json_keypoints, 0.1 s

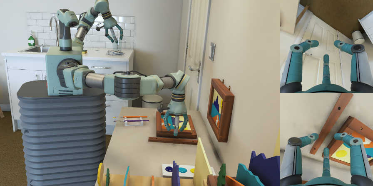R 511 -394 61, 0 0 -100, 31 95 1, 49, tips 0 -33 147, 28 16 147, -28 16 146. L 333 280 392, 40 8 -91, -70 67 -24, 47, tips 0 32 147, 27 -16 146, -27 -16 146. Base. Camera 79 -1412 593, 23 92 -31, 97 -23 4
{"right": {"points": [510.3, -394.1, 180.9, 499.9, -426.1, 60.7, 521.4, -361.0, 61.1], "thumb": [0.0, -32.6, 147.0], "index": [27.7, 16.3, 147.1], "middle": [-27.9, 16.0, 146.4]}, "left": {"points": [285.2, 269.7, 501.8, 309.0, 302.3, 383.9, 356.3, 257.4, 400.3], "thumb": [0.0, 31.7, 146.6], "index": [27.3, -15.9, 146.5], "middle": [-27.3, -15.9, 146.5]}, "base": [0.0, 0.0, 0.000]}

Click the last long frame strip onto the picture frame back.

{"right": {"points": [511.1, -393.8, 177.4, 500.6, -426.1, 57.2, 522.2, -360.4, 57.5], "index": [28.1, 16.8, 147.5], "middle": [-28.0, 16.0, 146.3]}, "left": {"points": [285.0, 269.6, 501.8, 308.9, 302.2, 383.9, 356.2, 257.3, 400.2], "index": [27.2, -16.2, 147.0], "middle": [-27.3, -16.2, 147.0]}, "base": [0.0, 0.1, 0.000]}
